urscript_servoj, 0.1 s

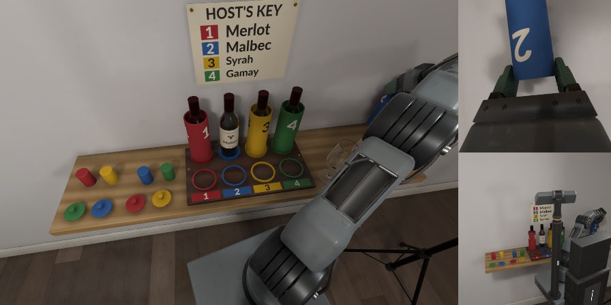R joints 70 40 58 35 54 123, 366 -591 193, 59 -30 -74, 46 89 0, 66. Torso joints 369. Base. Camera 12 139 592, 59 -23 -77, -36 -93 0
servoj([1.2228, 0.7045, 1.0178, 0.6025, 0.9341, 2.1476])
rq_move(76)
set_torso([0.369])
set_base([0.000, 0.000, 0.0000])

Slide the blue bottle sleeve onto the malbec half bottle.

servoj([1.2254, 0.7031, 0.8791, 0.5542, 1.0526, 2.2358])
rq_move(102)
set_base([0.000, 0.000, 0.0002])
